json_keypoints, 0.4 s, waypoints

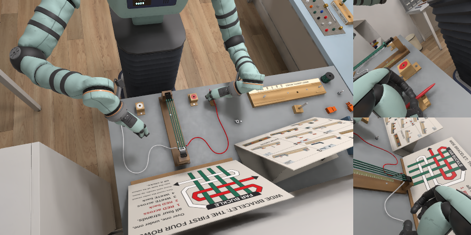R 555 -147 931, 0 0 -100, 72 70 0, 7, tips 15 25 90, 15 54 91, 5 36 62. L 430 200 812, -18 0 -98, -3 100 0, 0, tips 15 -33 90, 16 -44 91, 5 -37 56. Base. Camera 790 -153 1596, -35 21 -91, 25 96 12
{"right": {"points": [555.4, -147.0, 1051.2, 545.4, -156.2, 931.2, 564.9, -137.2, 931.2], "thumb": [14.7, 25.3, 90.4], "index": [14.7, 53.6, 91.4], "middle": [5.2, 36.5, 62.3]}, "left": {"points": [451.2, 199.6, 930.3, 429.9, 209.5, 812.2, 430.4, 189.6, 812.1], "thumb": [14.8, -32.7, 89.8], "index": [16.0, -43.6, 91.0], "middle": [5.1, -36.6, 55.7]}, "base": [0.0, 0.0, 0.000]}

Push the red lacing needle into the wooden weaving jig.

{"right": {"points": [555.5, -146.7, 1050.5, 545.5, -155.9, 930.5, 564.9, -136.9, 930.5], "thumb": [15.3, 25.5, 90.3], "index": [14.6, 53.3, 91.5], "middle": [5.2, 36.5, 61.7]}, "left": {"points": [471.0, 169.6, 993.2, 459.1, 185.8, 874.5, 464.8, 166.3, 873.0], "thumb": [15.9, -43.5, 83.7], "index": [18.0, -34.8, 85.6], "middle": [5.1, -37.7, 52.9]}, "base": [-0.2, 0.1, 0.000]}
